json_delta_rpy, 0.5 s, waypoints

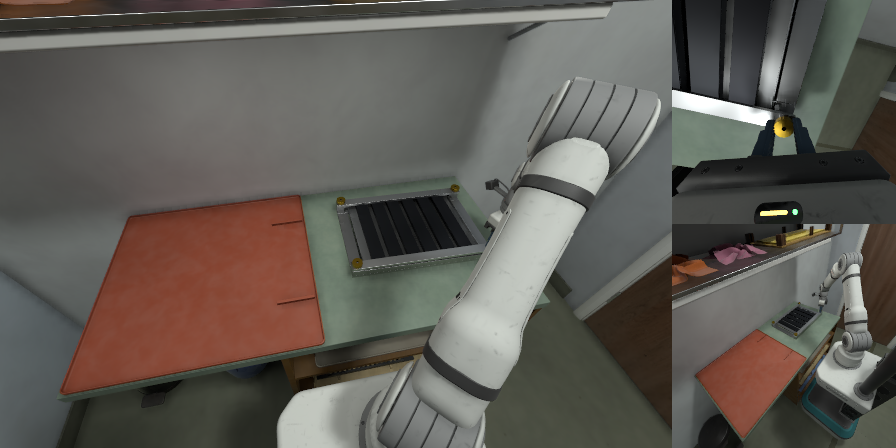R 445 -404 873, 0 0 -100, 30 -96 0, 25. Base. Camera 2 135 1519, 67 -13 -73, -19 -98 0

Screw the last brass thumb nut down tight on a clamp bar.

{"arm": {"position": {"x": 1.2, "y": -0.3, "z": 0.0}, "rotation": {"roll": -0.1, "pitch": 0.0, "yaw": -53.0}, "grip": 0.00}, "base": {"forward": 0.1, "left": 0.0, "turn_left": 0.0}}
